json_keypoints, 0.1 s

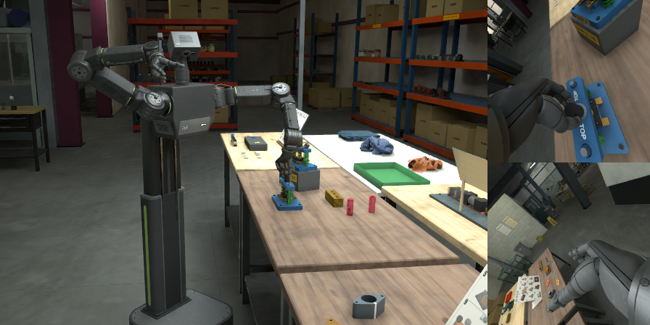R 382 -366 642, 96 14 -23, 6 -95 -30, 81, tips 13 -10 103, 18 89 104, 3 90 105, -11 90 102, -24 88 86. L 439 281 141, 19 -8 -98, 90 -37 21, 24, tips 14 -21 104, 20 -58 105, 5 -58 106, -8 -35 47, -18 -35 42. Base. Camera 1628 -1533 714, -61 76 -23, 78 62 0
{"right": {"points": [266.2, -382.2, 670.1, 378.6, -318.0, 657.0, 384.8, -413.8, 626.9], "thumb": [12.5, -10.4, 103.3], "index": [17.8, 89.0, 104.3], "middle": [3.3, 89.6, 105.3], "ring": [-10.6, 89.9, 102.2], "little": [-23.6, 87.9, 85.7]}, "left": {"points": [416.4, 290.3, 257.9, 459.5, 272.3, 145.2, 419.4, 288.8, 136.0], "thumb": [14.1, -20.7, 104.4], "index": [20.0, -57.5, 105.2], "middle": [5.2, -57.6, 105.8], "ring": [-8.5, -35.2, 47.1], "little": [-18.3, -35.2, 42.4]}, "base": [0.0, 0.0, 0.000]}

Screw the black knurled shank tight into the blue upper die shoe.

{"right": {"points": [266.3, -382.4, 670.0, 378.7, -318.1, 656.9, 384.9, -414.0, 626.9]}, "left": {"points": [413.2, 275.1, 258.3, 463.3, 283.5, 146.6, 413.9, 275.6, 135.6], "thumb": [13.1, -16.7, 104.4], "index": [20.0, -61.5, 105.2], "middle": [5.2, -62.6, 105.8], "ring": [-8.5, -35.2, 49.1], "little": [-18.3, -33.2, 44.4]}, "base": [0.0, 0.1, 0.000]}
